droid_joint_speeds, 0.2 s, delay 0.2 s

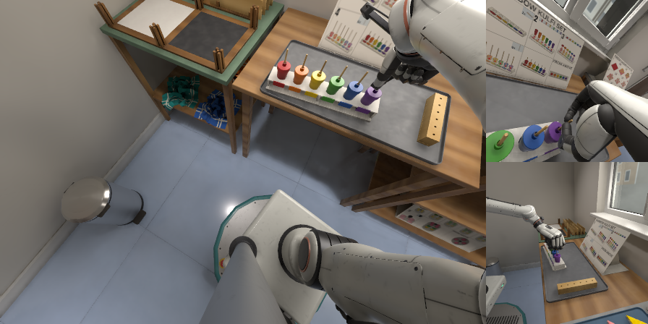R joints -24 -6 113 -58 57 55, 589 123 129, 11 -5 -99, 91 -39 12, 0, tips 24 55 155, 26 77 157, 9 62 96, -14 58 85, -31 57 77. Torso joints 270. Base. Camera -16 192 550, 28 23 -93, 63 -78 0

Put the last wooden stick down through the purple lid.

[0.01, 0.00, 0.01, 0.00, -0.02, 0.01, 1.00, 0.001, -0.016, 0.006, -0.002, 0.011, 0.007, 0.000, 0.000, 0.000, 0.000, 0.000, 0.000, 0.000, 0.000, 0.000, 0.000, 0.000, 0.000, 0.00]
